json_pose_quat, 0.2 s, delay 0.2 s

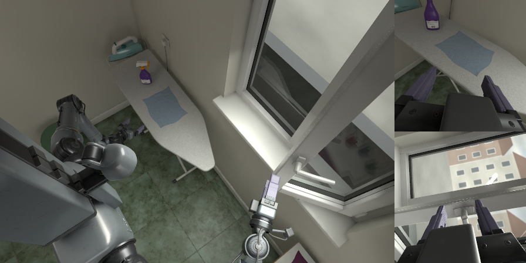R 566 -279 1668, 82 57 0, 0 0 100, 59. L 348 528 1050, 75 43 -50, 50 -87 0, 94. Base. Camera 243 -342 2518, 24 37 -90, 82 -57 -2
{"right": {"position": [0.566, -0.279, 1.668], "rotation": [0.328, 0.330, 0.626, 0.626], "gripper": 0.059}, "left": {"position": [0.348, 0.528, 1.050], "rotation": [0.127, -0.837, -0.223, -0.482], "gripper": 0.094}, "base": [0.000, 0.000, 0.000]}

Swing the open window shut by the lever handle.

{"right": {"position": [0.567, -0.280, 1.669]}, "left": {"position": [0.349, 0.527, 1.050], "rotation": [0.127, -0.837, -0.224, -0.483]}, "base": [0.015, -0.103, -0.002]}
